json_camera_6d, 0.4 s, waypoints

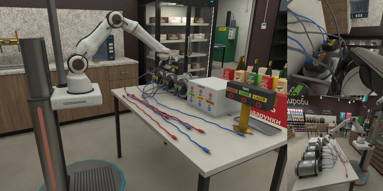R 240 -202 1657, 67 51 54, -47 -28 84, 2, tips 24 50 154, 26 82 157, 9 64 89, -15 61 79, -31 60 72. Base. Camera 1362, -1 -95 -32
{"arm": {"position": [0.240, -0.202, 1.657], "rotation": [-0.577, 0.815, -0.053, -0.469, -0.278, 0.838], "gripper": 0.002, "thumb": [0.024, 0.050, 0.154], "index": [0.026, 0.082, 0.157], "middle": [0.009, 0.064, 0.089], "ring": [-0.015, 0.061, 0.079], "little": [-0.031, 0.060, 0.072]}, "base": [0.000, 0.000, 0.000]}

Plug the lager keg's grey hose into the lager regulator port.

{"arm": {"position": [0.242, -0.202, 1.658], "rotation": [-0.570, 0.820, -0.052, -0.477, -0.279, 0.833], "gripper": 0.000, "thumb": [0.027, 0.062, 0.148], "index": [0.028, 0.068, 0.150], "middle": [0.009, 0.065, 0.087], "ring": [-0.015, 0.062, 0.078], "little": [-0.031, 0.060, 0.071]}, "base": [0.000, 0.000, 0.000]}
